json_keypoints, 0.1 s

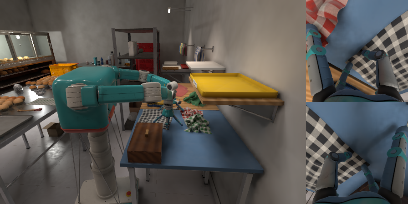R 483 -1 16, 0 0 -100, -31 -95 1, 35, tips 0 -24 123, 96 0 109, 0 24 123, -97 0 108. L 548 212 14, 0 0 -100, -21 -98 0, 35, tips 0 24 123, 96 0 109, 0 -24 123, -96 0 109. Base. Camera 327 -928 567, 6 92 -38, 100 -7 -2
{"right": {"points": [483.5, -0.6, 136.4, 491.6, 25.2, 16.2, 474.5, -27.4, 16.5], "thumb": [0.0, -24.5, 123.2], "index": [95.9, 0.0, 108.9], "middle": [0.0, 24.2, 123.0], "ring": [-96.6, 0.0, 108.1]}, "left": {"points": [547.6, 212.4, 133.9, 541.8, 185.5, 13.9, 553.3, 239.4, 13.9], "thumb": [0.0, 24.1, 123.1], "index": [96.2, 0.0, 108.5], "middle": [0.0, -24.3, 123.4], "ring": [-95.9, 0.0, 108.8]}, "base": [0.0, 0.0, 0.000]}

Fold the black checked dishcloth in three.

{"right": {"points": [484.3, -0.5, 133.9, 492.5, 25.3, 13.7, 475.3, -27.4, 14.1], "index": [95.9, 0.0, 109.1], "middle": [0.0, 24.6, 123.5], "ring": [-96.2, 0.0, 107.6]}, "left": {"points": [547.6, 211.9, 131.4, 541.7, 184.8, 11.4, 553.3, 239.1, 11.4], "thumb": [0.0, 24.3, 123.2], "index": [96.0, 0.0, 108.8], "middle": [0.0, -24.7, 123.5], "ring": [-95.4, 0.0, 109.2]}}
